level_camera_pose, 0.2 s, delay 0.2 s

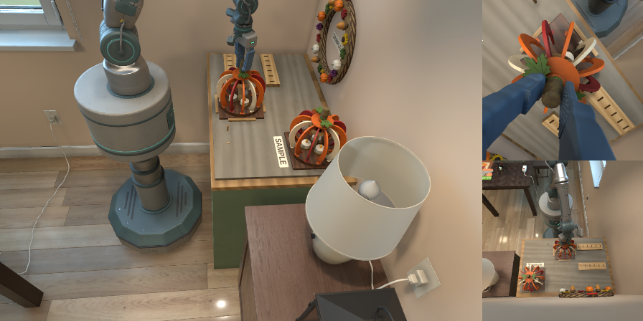R 42 723 1083, 0 100 0, -59 0 81, 26. Base. Camera 1755, 5 77 63, 100 -6 0
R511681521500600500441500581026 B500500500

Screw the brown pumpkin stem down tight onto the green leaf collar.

R513681521501600501526499597000
